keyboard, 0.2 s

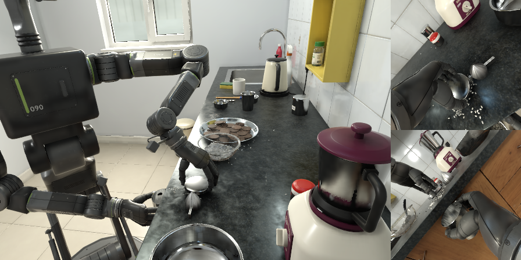R -138 556 654, 84 9 54, 54 0 -84, 68, tips 15 6 124, 21 88 125, 4 89 125, -12 89 121, -28 89 109. L -24 477 626, -1 100 0, -95 -1 31, 72, tips 14 -2 124, 22 -89 125, 4 -89 125, -13 -82 121, -28 -84 109. Camera 1410, -3 42 91, 100 6 0

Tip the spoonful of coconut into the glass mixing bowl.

R> x15 L> a2 f6 s1 x15
